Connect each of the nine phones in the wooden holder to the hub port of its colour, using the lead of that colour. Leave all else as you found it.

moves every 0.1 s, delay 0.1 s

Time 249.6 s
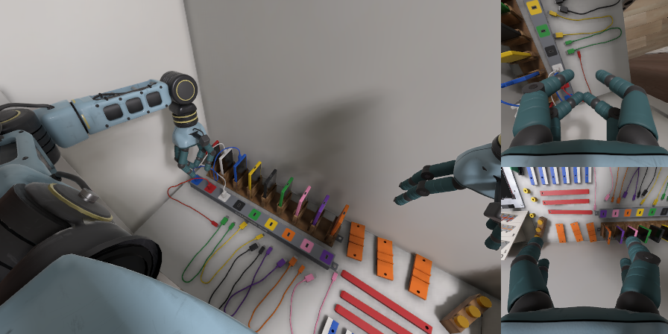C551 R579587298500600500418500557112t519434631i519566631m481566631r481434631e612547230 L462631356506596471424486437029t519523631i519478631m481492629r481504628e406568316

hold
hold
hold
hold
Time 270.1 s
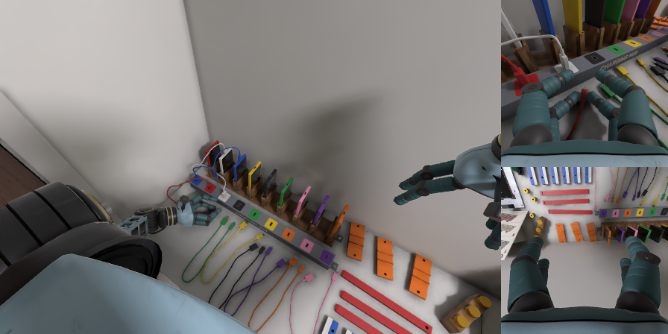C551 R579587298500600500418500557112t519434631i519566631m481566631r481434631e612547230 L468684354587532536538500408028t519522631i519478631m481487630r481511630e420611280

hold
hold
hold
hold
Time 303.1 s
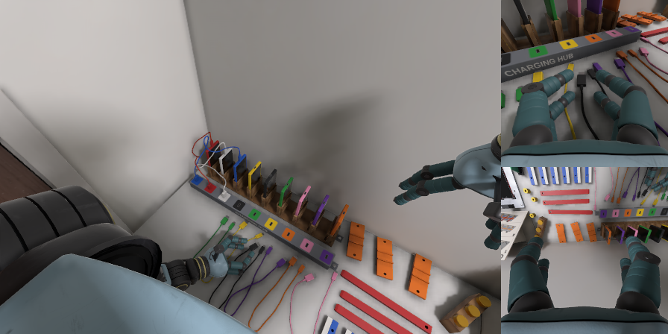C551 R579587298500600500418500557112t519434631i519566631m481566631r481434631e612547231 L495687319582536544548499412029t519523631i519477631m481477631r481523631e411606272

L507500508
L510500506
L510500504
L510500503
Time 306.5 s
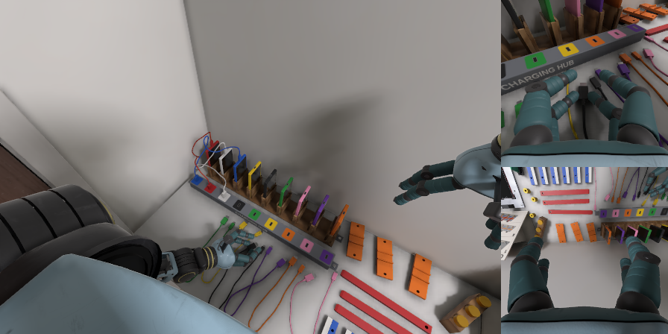C551 R579587298500600500418500557112t519434631i519566631m481566631r481434631e612547231 L499685322580548537542500409030t519528631i519482631m481484631r481513631e407602278

L490487509494516527500
L489489513495516529500
L487490515496516530500
L485491516498516531500
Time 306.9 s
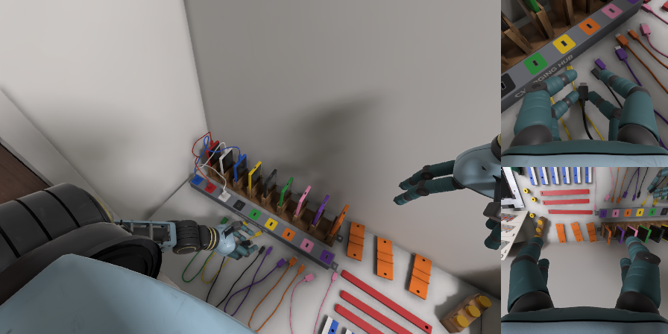C551 R579587298500600500418500557112t519434631i519566631m481566631r481434631e612547231 L496681324564574518522504403030t519528631i519482631m481484631r481513631e405591299

L485491517499516531500
L488491517500517531500
L491491518500517531500
L494491519501518530500
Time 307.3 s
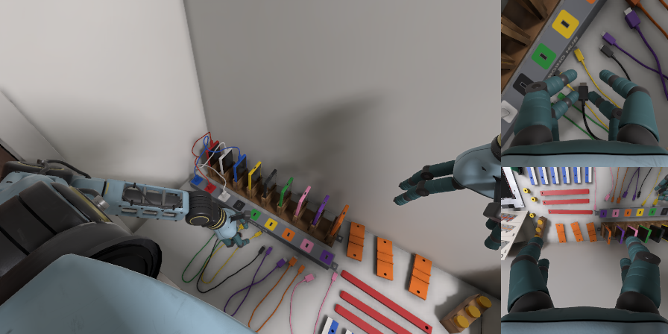C551 R579587298500600500418500557112t519434631i519566631m481566631r481434631e612547230 L491679330535593508500508400030t519528631i519482631m481484631r481513631e410587310

L497492521502518529500
L501492522502519529500
L503492524503520529500
L506492526504521528500
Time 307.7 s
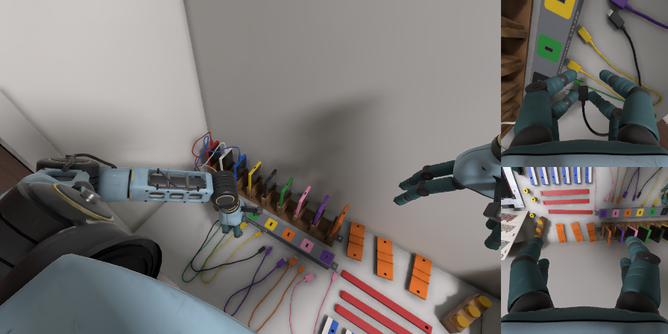C551 R579587298500600500418500557112t519434631i519566631m481566631r481434631e612547230 L488677338501600506475506403030t519528631i519482631m481484631r481513631e422592315

L508494527505520526500
L511499528505518523500
L513502527505515518500
L514505523505511512500
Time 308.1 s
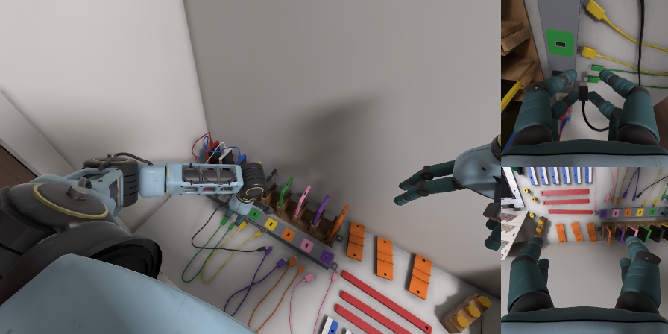C551 R579587298500600500418500557112t519434631i519566631m481566631r481434631e612547230 L490675348473595514452499412030t519528631i519482631m481484631r481513631e437597319

L512506518504506507500
L508504510502503503500
hold
hold
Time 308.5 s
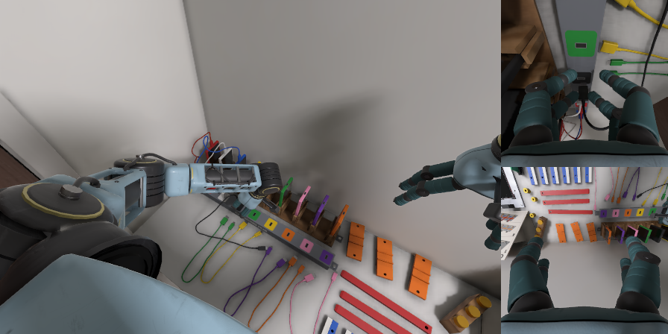C551 R579587298500600500418500557112t519434631i519566631m481566631r481434631e612547230 L493677354466592519446498416030t519528631i519482631m481484631r481513631e444598320

hold
L500500500
L501500499
L502502498501502501500
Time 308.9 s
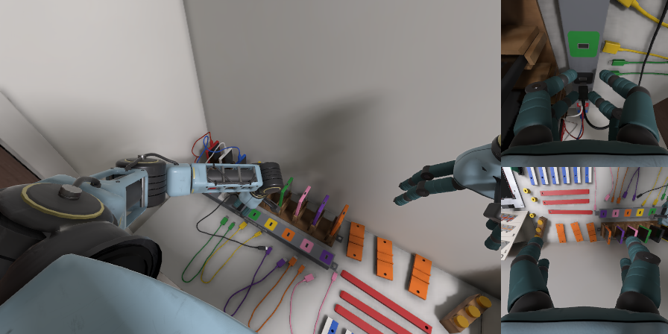C551 R579587298500600500418500558112t519434631i519566631m481566631r481434631e612547230 L494677354467592519446498416030t519528631i519482631m481484631r481513631e445598320

L503503497501503501500
L502504498
L500503499
hold
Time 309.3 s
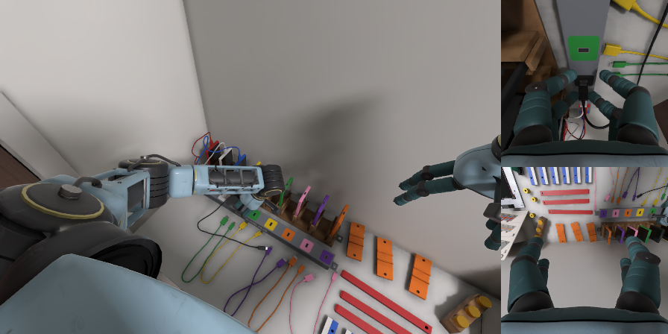C551 R579587298500600500418500557112t519434631i519566631m481566631r481434631e612547230 L494679354466592521444498417030t519528631i519482631m481484631r481513631e446599320

hold
L499500499
hold
hold
L498500499
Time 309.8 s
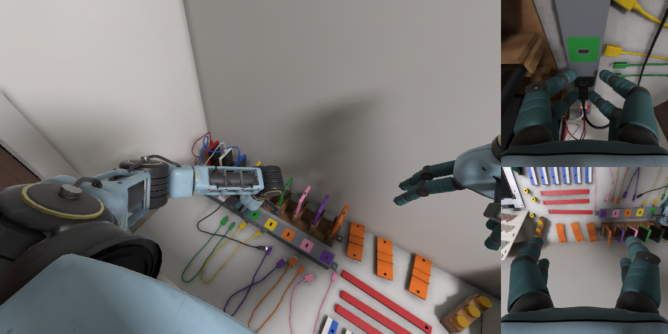C551 R579587298500600500418500557112t519434631i519566631m481566631r481434631e612547230 L494679354466592521444498417030t519528631i519482631m481484631r481513631e446599319

L497501499
L497502500
L497502500
L498503500499500499500
